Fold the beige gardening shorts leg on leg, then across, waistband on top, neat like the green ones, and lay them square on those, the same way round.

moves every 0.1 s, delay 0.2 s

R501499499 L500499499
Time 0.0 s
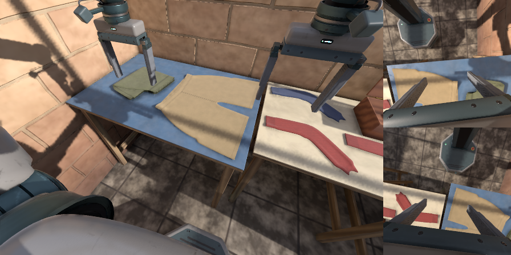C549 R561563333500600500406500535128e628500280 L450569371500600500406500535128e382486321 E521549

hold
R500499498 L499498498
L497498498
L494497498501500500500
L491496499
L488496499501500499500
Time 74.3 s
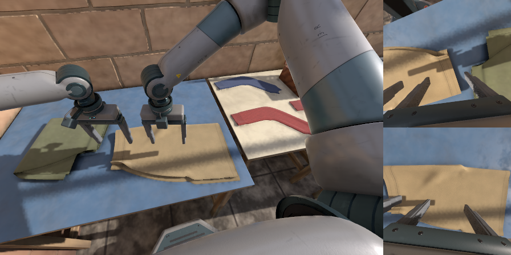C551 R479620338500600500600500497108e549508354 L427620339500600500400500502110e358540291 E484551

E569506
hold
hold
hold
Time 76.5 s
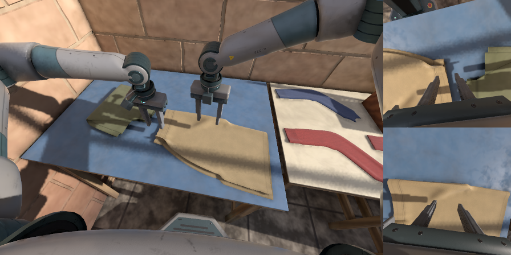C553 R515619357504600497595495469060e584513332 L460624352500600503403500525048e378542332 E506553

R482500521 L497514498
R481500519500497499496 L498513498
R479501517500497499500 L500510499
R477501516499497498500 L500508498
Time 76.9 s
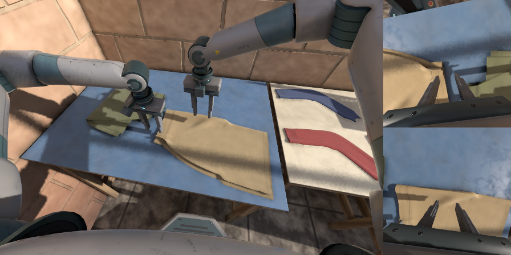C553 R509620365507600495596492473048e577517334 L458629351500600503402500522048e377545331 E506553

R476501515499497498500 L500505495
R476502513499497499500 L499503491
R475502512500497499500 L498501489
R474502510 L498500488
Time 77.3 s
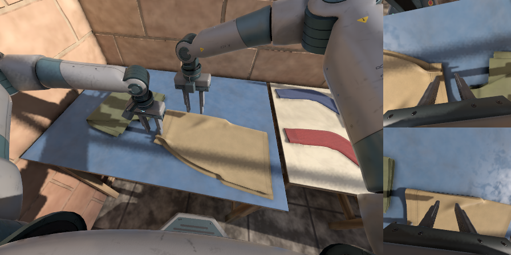C553 R502620370509599494597490476048e566521337 L458632351500600503402500522048e377547331 E506553

R473503508 L498500488e495500497
R473503507 L498500488e497499498
R473503506 L499501488e496499498
R473504505 L499501488
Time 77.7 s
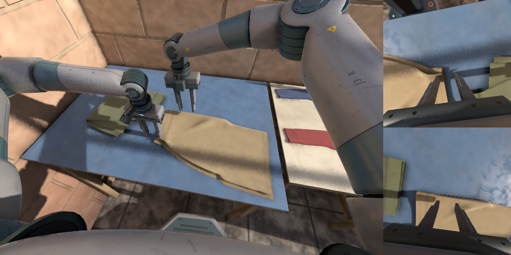C553 R493621374510599494597489479048e556525338 L457633347500600503402500522048e375548330 E506553

R473504504 L499501489500500500500
R473505503 L499502490
R475505501 L499502493
R477505500 L499502495
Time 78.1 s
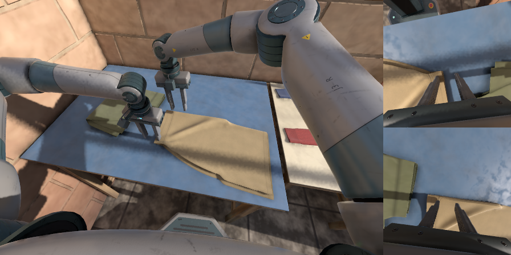C553 R483623377510599494597489479048e546528338 L456633343501600503402500522048e374547329 E506553

R481504499 L500501497
R485503498
R488502498 L501500498
R491502498
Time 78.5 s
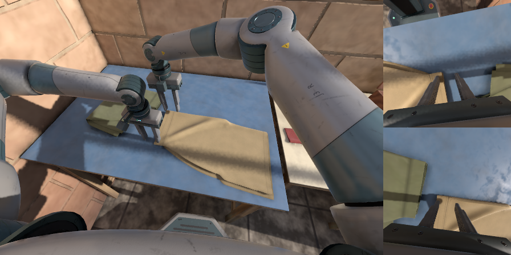C553 R476624377510599494597489479048e538532337 L456634342501600503402500522048e374548329 E506553

hold
hold
hold
hold
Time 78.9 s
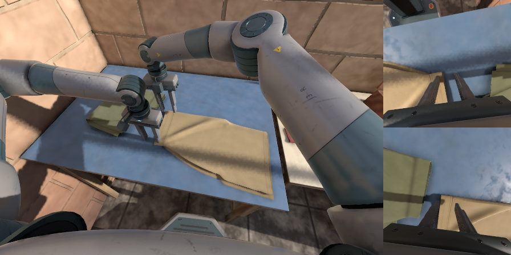C553 R472625377510599494597489479048e534534336 L456634342501600503402500522048e374548329 E506553

hold
hold
R502499499
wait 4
R500501499 L502497499500500499500
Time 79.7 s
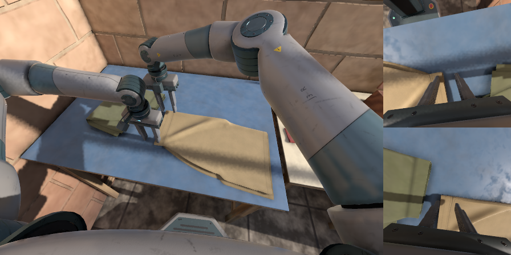C553 R472626377510599494597489479048e534534336 L456634342501600503402500522048e374548329 E506553

R499504499 L504495499500500498500
R498507498 L509494500500500497500
R499509498501501501500 L513495500499500495500
R501509499 L516497500499500495500
R502510499 L516498500499500494500
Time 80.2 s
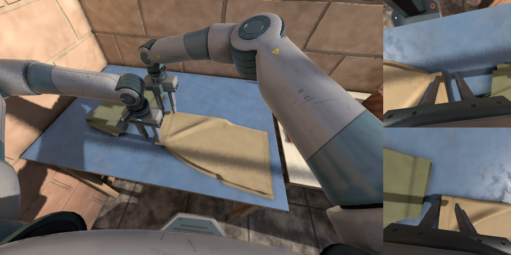C553 R471627377510599494597489479048e534535336 L458633342503600503402502522048e374548329 E506553

R501510499500500500500 L514500500499500495500
R500510499 L511502499499500496500
R500508499 L507504499
R501507499e494504499 L504504499
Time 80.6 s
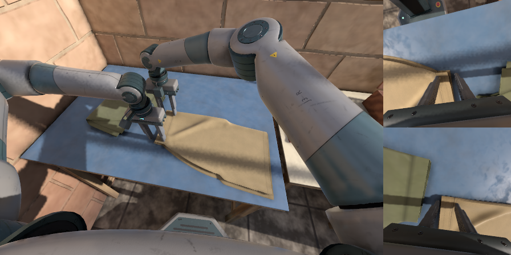C553 R471631377509599495597490478048e534537337 L462633342510600502403509521048e374549329 E506553

R501505499e495503499 L502503499
Re497503499 L501502499
hold
R501500499
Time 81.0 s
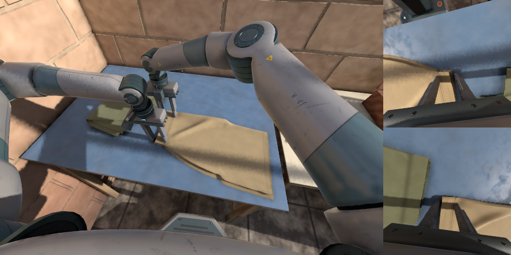C553 R471634377509599494597490478048e533538336 L464634342511599501403510521048e374551329 E506553

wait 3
L501500499
R501501498 L501501499
R501502498 L501502499
R501503499 L501502499
R501503499 L501502499
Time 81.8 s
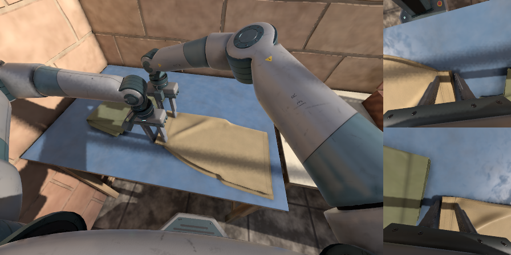C553 R471635377509599494597490478048e533539337 L464635342511599501403510521048e374551329 E506553

L501502499
hold
hold
hold
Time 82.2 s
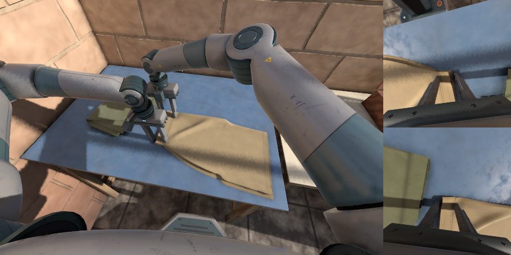C553 R471635377509599495597490478048e533539337 L464635343511599501403510522048e374551330 E506553

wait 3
R502501498500500500496 L502502499500500499496
R503501498499499499500 L503502499
R504501498499499499494 L503502498500500499496
R503502498 L504502498
R503502498500500499496 L504501498500501498496
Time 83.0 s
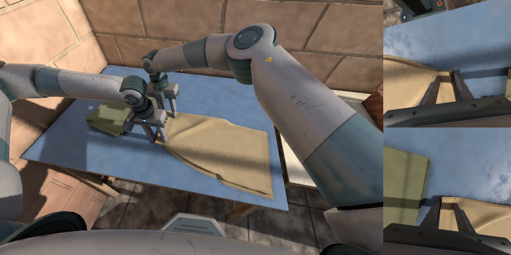C553 R472635377510599495597489478044e533539337 L464635343511599501403511522044e374551330 E506553

R504502498 L505501498
R504501498499500498496 L504501498499500498495
R505501497499500498500 L504502498499500498500
R504502497499500498495 L504502498499500498496
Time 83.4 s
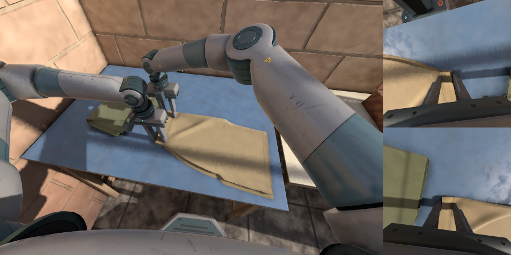C553 R472635377511599494597488479037e532539337 L465635342513599501403512522036e374552329 E506553

R505502498500500498500 L504502498500500497500
R504501498500500497496 L505501498500500497495
R505501498499500497500 L505501498499500497500
R504502498499500497495 L505501498499500497494
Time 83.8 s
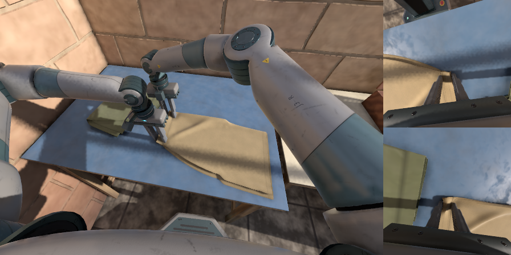C553 R473635377513599493597485479028e532539337 L465635342515599500404514522030e374552329 E506553

R505502498 L505502498499500497500
R504501498500500498496 L504501498500500498495
R505501498 L504501498
R505501498500500499495 L504501498500500499495
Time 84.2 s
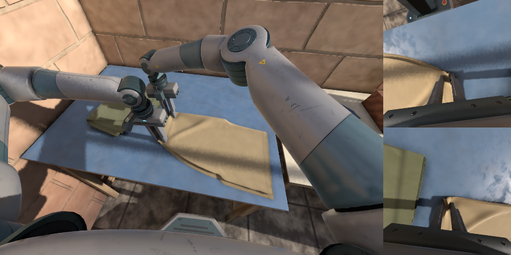C553 R474635376517598493596482479020e530540336 L467635342518598500404518522021e373553328 E506553

R505501498 L504501497
R505501498500500500493 L504502497500500500493
R504501499500500500493 L503502498500500501493
R503502499500500500495 L502502498499500501500
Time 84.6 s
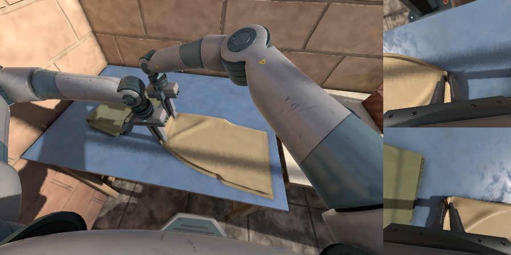C553 R475635376518598493596481479014e530539336 L468635342520598500404520522013e373553328 E506553

R503502500500500500495 L501502498
hold
L501503498
hold
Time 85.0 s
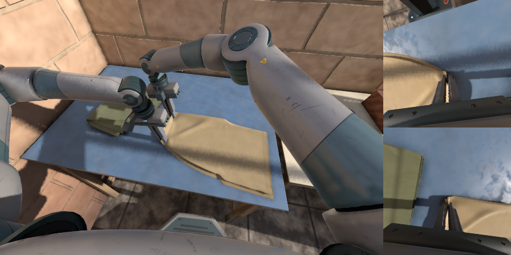C553 R476635376518598492596481479008e530539336 L468635342520598500404519522007e373553329 E506553

R502502500
L501502498
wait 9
L500503498
hold
hold
L501502498
hold
hold
hold
hold
R502501500 L500503498
hold
R503502500
L501502498
hold
R502502500
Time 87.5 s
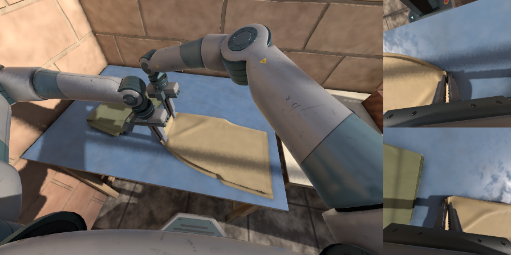C553 R476635376518598492596481479008e530539336 L468635342520598500404519522007e373553328 E506553

hold
hold
L500503498
hold
hold
L501502498
hold
hold
hold
hold
L500503498
hold
hold
L501502498
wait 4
L500503498
hold
hold
L501502498
hold
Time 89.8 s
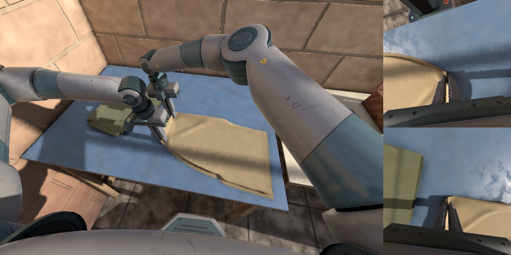C553 R476635376518598492596480479008e530539336 L468635342520598500404519522007e373553328 E506553

hold
R502499500500501501500 L500499498
R502495500501501502500 L500496498499500502500
R502490500 L500490498500500503500
R502485500501500503500 L501484498500500503500
R501480499501500503500 L500480498500500503500
R500478499501500503500 L500478498500500503500
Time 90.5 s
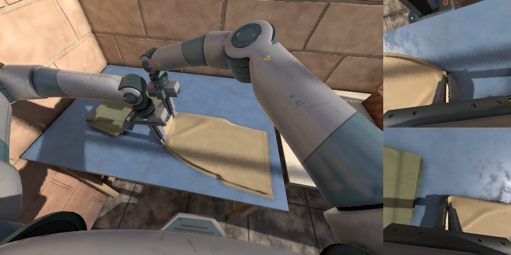C553 R476633376517598493596482478006e532538336 L468633341518598500404518522006e374552329 E506553

R500476499501500503500 L500477499501500503500
R500477499501500504500 L500477499501500503500
R500477499 L500477499501500503500
R500477499501500503500 L500477499500500504500
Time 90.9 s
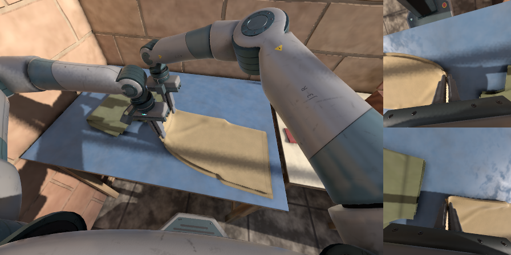C553 R476626376513599493596486478006e535533336 L468626341515599500403514521006e375548330 E506553

R500477499500500503500 L500477499
R500477499501500504500 L500477499500500503500
R500477500 L500478499501500503500
R500479499501500503500 L500479499501500504500e507483504
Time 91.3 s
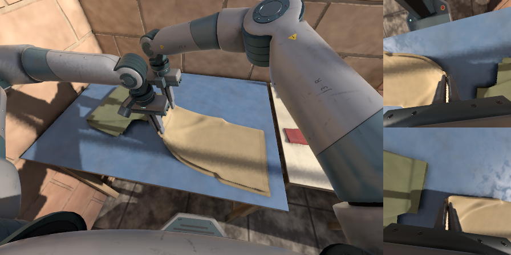C553 R475618376510599494597489478006e538528336 L468618341511599501403511522006e377543331 E506553

R501483499 L501483499
R501487499500500502500 L501487499
R501492499
L500496499500500501500
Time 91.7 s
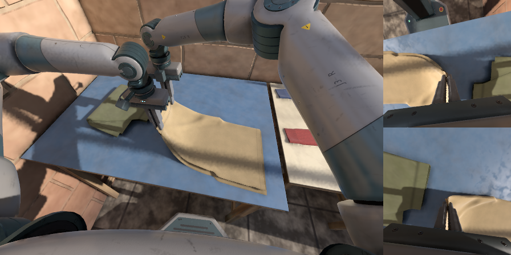C553 R475612376507600495597492478006e541523336 L467612341508600502403507522006e378538332 E506553

hold
hold
hold
hold
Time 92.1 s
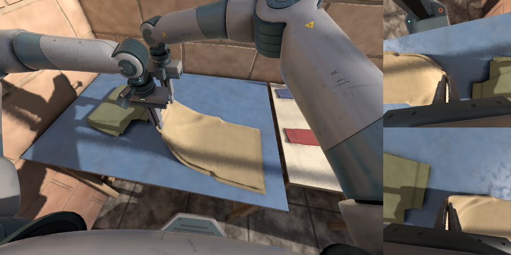C553 R475611376506600495597493478006e542522336 L467611341507600502403507522006e379536332 E506553

R500494499 L501495499
R498490499501500500500 L500490499
R497484499501500501500 L499484499
R497481499 L498481499
R497478499501500501500 L497478500501500501500
